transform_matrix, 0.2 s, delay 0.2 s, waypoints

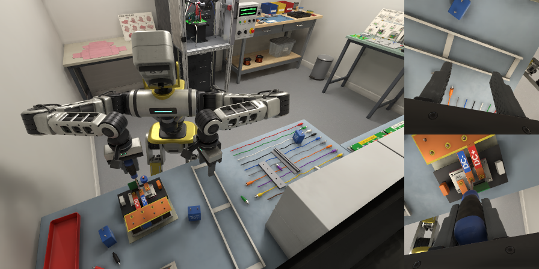R 369 -92 232, 0 -1 -100, 32 -95 0, 29. L 371 179 239, 0 0 -100, -89 -46 0, 55. Base. Camera 797 152 807, -72 2 -69, 2 100 0
right matrix: 0.946 0.323 0.000 0.369 0.323 -0.946 -0.005 -0.092 -0.002 0.005 -1.000 0.232; gripper: 0.029
left matrix: 0.458 -0.889 0.000 0.371 -0.889 -0.458 -0.001 0.179 0.001 0.001 -1.000 0.239; gripper: 0.055
base: 0.000 0.000 0.000

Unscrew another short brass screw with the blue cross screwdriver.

right matrix: 0.804 -0.594 0.002 0.369 -0.594 -0.804 -0.003 -0.092 0.004 0.001 -1.000 0.232; gripper: 0.000
left matrix: 0.461 -0.888 -0.004 0.371 -0.888 -0.461 -0.001 0.179 -0.001 0.004 -1.000 0.238
